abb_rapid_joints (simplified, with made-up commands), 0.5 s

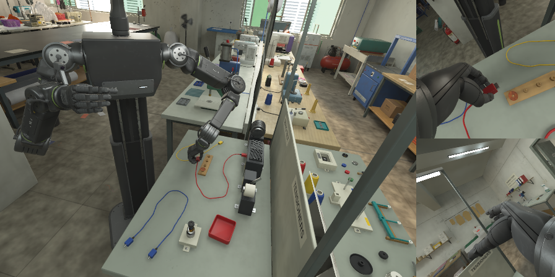R joints 18 27 -8 137 49 -40 76, 466 -78 594, 21 98 2, 92 -20 33, 81, tips 13 -10 103, 18 89 104, 3 90 105, -11 90 102, -24 88 86. L joints 22 66 -66 117 -105 72 106, 240 270 130, -6 33 -94, 54 80 25, 14, tips 12 -27 104, 17 -53 105, 3 -53 105, -10 -47 102, -23 -49 92. Torso joints 901. Base. Camera 1001 -85 798, -74 39 -54, 42 90 8
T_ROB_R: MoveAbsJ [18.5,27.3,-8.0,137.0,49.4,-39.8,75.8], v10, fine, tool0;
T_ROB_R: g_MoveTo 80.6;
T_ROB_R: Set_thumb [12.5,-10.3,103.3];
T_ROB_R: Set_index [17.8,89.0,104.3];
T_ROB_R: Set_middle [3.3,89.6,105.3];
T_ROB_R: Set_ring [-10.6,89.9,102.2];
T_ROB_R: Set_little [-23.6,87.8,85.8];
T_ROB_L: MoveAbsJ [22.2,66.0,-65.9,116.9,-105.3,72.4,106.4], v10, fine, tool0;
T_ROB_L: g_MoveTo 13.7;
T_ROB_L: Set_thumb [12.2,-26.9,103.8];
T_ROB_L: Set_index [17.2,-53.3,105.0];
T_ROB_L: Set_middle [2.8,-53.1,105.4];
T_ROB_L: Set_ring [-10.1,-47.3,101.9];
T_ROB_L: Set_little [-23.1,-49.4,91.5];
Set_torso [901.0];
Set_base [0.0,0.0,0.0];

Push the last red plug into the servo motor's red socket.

T_ROB_R: MoveAbsJ [18.5,27.3,-8.0,137.1,49.4,-39.9,75.9], v10, fine, tool0;
T_ROB_L: MoveAbsJ [42.4,73.5,-90.5,113.3,-109.4,79.4,76.5], v200, fine, tool0;
T_ROB_L: g_MoveTo 0.5;
T_ROB_L: Set_thumb [13.1,-45.7,96.4];
T_ROB_L: Set_index [17.3,-41.8,101.2];
T_ROB_L: Set_middle [3.3,-45.5,102.5];
T_ROB_L: Set_ring [-10.1,-47.1,101.8];
Set_base [0.1,0.0,0.0];
